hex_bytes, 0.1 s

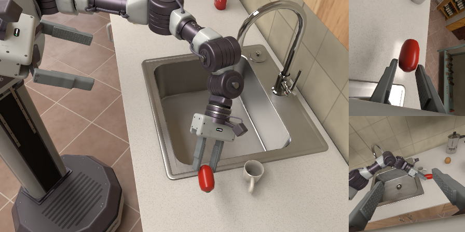R -158 368 442, 88 44 19, 17 7 -98, 104. L 76 706 413, -23 67 -71, -87 -46 -15, 37. Camera 808, 0 76 64, 100 0 0

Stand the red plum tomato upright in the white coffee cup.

8008008008008008000008228017CE820821724AAD
